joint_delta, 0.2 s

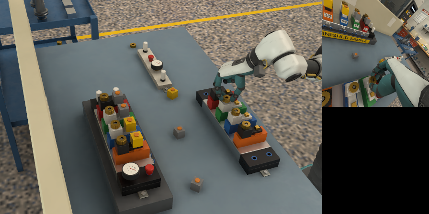R joints 46 -4 71 -37 -97 56, 604 -288 117, 1 0 -100, 43 -90 0, 15, tips 16 31 124, 25 61 125, 6 60 125, -10 43 56, -22 42 51. Torso joints 354. Base. Camera 1391 294 858, -51 -57 -64, -76 65 3

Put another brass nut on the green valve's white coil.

R567491362457430712485t506527489i496483493m499490495r499500500l500500500
